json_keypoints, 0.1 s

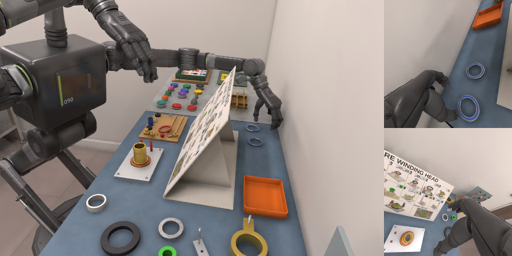R 430 -73 327, 0 0 -100, 100 0 0, 96, tips 15 -12 123, 21 106 124, 4 106 125, -13 107 122, -28 104 102. L 675 394 40, 0 -1 -100, -93 36 0, 67, tips 15 -6 124, 23 -88 126, 6 -88 125, -10 -40 66, -21 -39 60. Base. Camera 857 -558 533, -41 77 -50, 87 49 3
{"right": {"points": [430.7, -73.1, 446.8, 372.4, -73.1, 327.0, 488.4, -73.4, 326.7], "thumb": [14.9, -12.0, 123.1], "index": [21.1, 105.6, 124.2], "middle": [3.9, 106.3, 125.3], "ring": [-12.6, 106.7, 121.6], "little": [-28.2, 104.3, 102.2]}, "left": {"points": [675.3, 394.9, 160.2, 634.4, 409.8, 40.2, 715.6, 378.5, 40.2], "thumb": [14.9, -5.9, 124.4], "index": [23.4, -87.8, 125.5], "middle": [5.9, -88.0, 125.3], "ring": [-9.9, -40.4, 66.2], "little": [-20.9, -39.3, 59.6]}, "base": [0.0, 0.0, 0.000]}

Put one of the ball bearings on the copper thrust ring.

{"right": {"points": [430.7, -72.9, 446.8, 372.4, -73.1, 327.0, 488.4, -73.3, 326.7]}, "left": {"points": [673.8, 394.5, 169.0, 633.0, 409.7, 49.0, 713.8, 377.7, 49.0], "thumb": [15.0, -5.6, 124.4], "index": [23.5, -88.2, 125.5], "middle": [6.0, -88.7, 125.2], "ring": [-10.7, -40.4, 65.8], "little": [-21.4, -39.4, 59.7]}, "base": [0.1, -0.1, 0.000]}
